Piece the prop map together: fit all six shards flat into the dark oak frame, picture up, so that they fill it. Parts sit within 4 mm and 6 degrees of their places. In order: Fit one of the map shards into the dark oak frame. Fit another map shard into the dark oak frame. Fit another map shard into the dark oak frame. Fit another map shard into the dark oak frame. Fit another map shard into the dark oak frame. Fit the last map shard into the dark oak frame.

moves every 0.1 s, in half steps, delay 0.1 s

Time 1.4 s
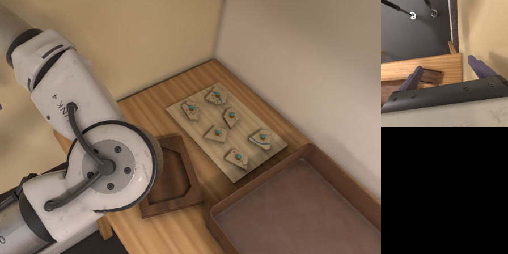C551 R416607348500600500432500574110e483577297

hold
B505499500
B517498500
B532496500
B545494500
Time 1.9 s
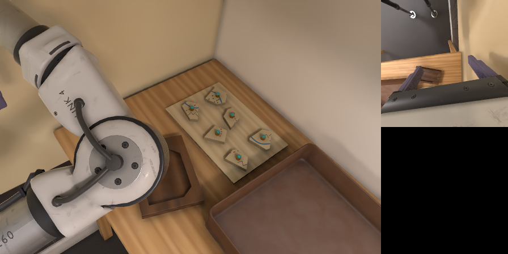C551 R419606350501600500432500574110e485577298

B553492500
B555492500
B550493501
B539495501
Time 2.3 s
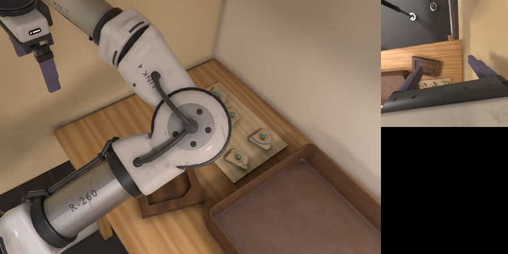C551 R440607365500600500432500574110e507577314

B525497500
hold
hold
hold
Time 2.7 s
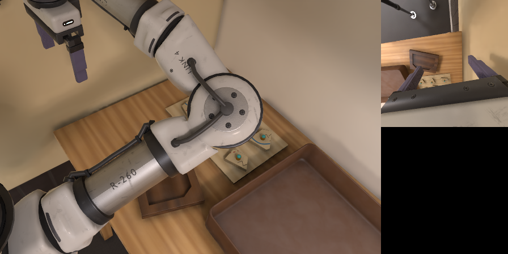C551 R445607369500600500432500573110e513578318

hold
hold
hold
hold
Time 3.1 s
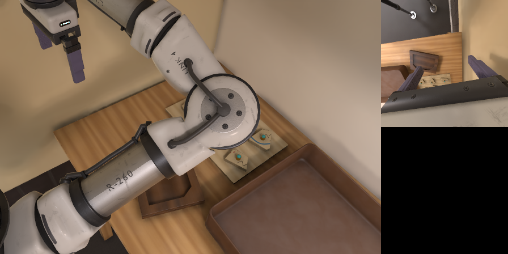C551 R445607368500600500432500573110e512577317

R514508508
R530518518
R547528527
R558536535e517514477
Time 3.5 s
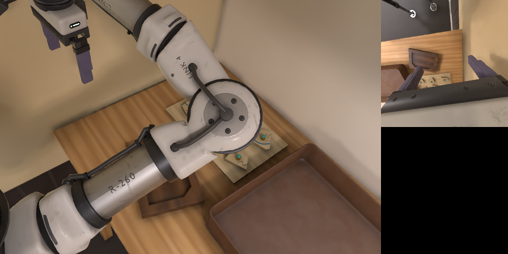C551 R451610372500600500432500573110e515581317

R574544545e517506469
R586550549e518520476
R593554554
R592556555e513522487
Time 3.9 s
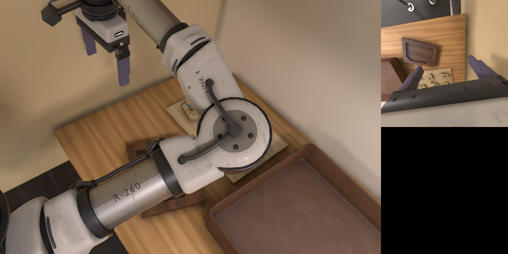C551 R469621382500600499432500573110e518586312

R592554555e507506487
R592552555e506514497
R592554555
R593556557
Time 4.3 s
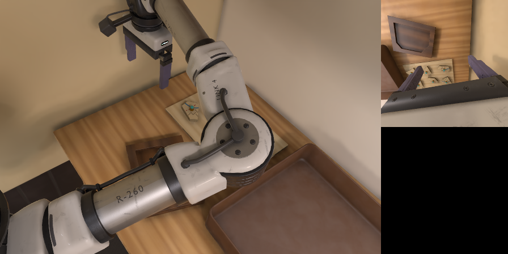C551 R486631392500600499432500573110e519588311

R592554555
R592554555
R591554556
R591554556
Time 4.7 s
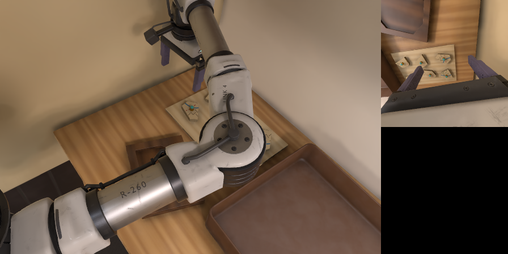C551 R508645405499600499432501573110e519597318

R588552554503500497500
R582548551
R569542544
R555532535
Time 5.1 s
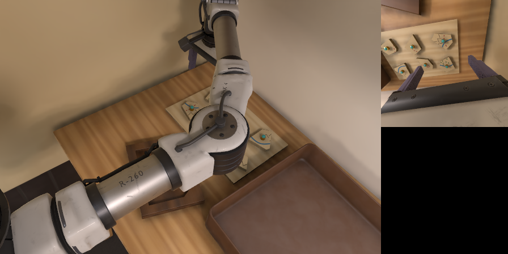C551 R526655416500600499432501573110e515603327

R540524525
R527516518
R513512510
R503512503
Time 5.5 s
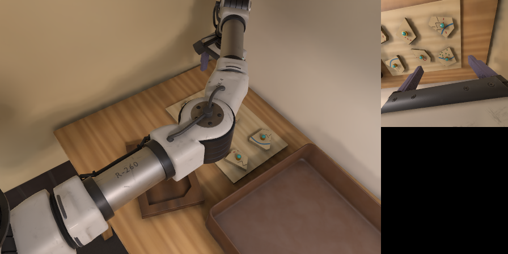C551 R532660419500600499432501573110e512605332

R499510501
R499506501
hold
hold
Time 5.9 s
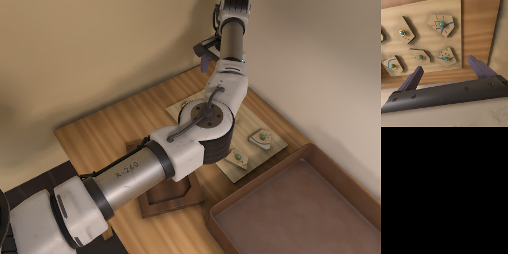C551 R532661420500600500432501573110e512606332

R500500500
hold
R501502501501500501460
R504508504501506501460
R507518510500512500460
R510532516500518500500
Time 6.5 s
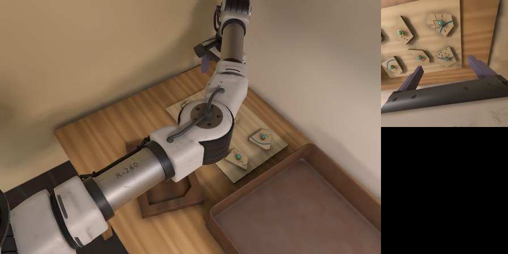C551 R533663421500600500435500576110e511607333

R513540516500522500500
R510536513500520500460
R506526508500514500460
R503518503500506500460
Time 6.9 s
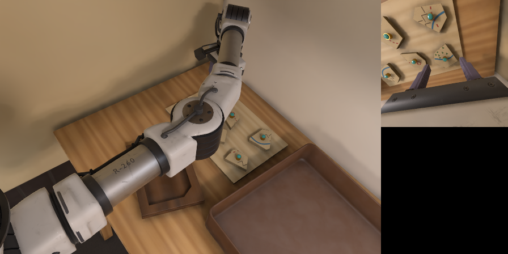C551 R535670423499600500446500584069e508611338

R500514500501502499460
R501510499501500499473
R501506499
hold
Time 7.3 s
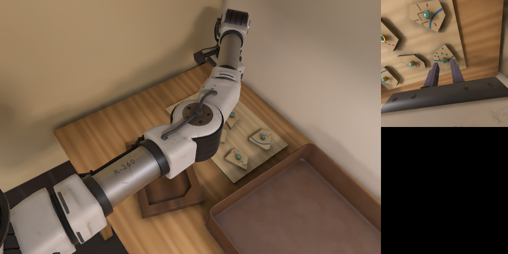C551 R535673423500600500447500585028e509612337

hold
hold
R499512501
R499524501
R499528501
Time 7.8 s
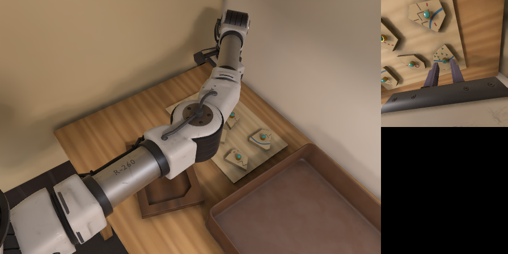C551 R535675423500600500447500585028e509613337

R500520500
R500514500
R500508500
R500504500
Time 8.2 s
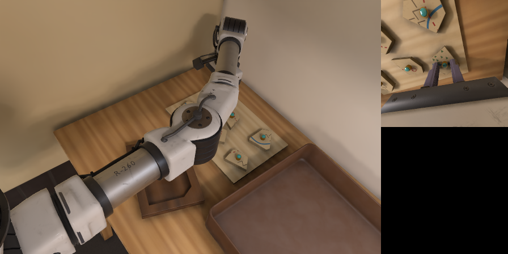C551 R535679423500600500447500585028e508615337

hold
R500500500500500500472
hold
hold
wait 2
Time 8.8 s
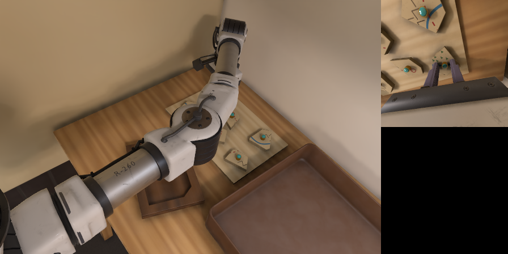C551 R535679423500600500447500585022e508615337

hold
hold
hold
R500492500
R500480500500504500500
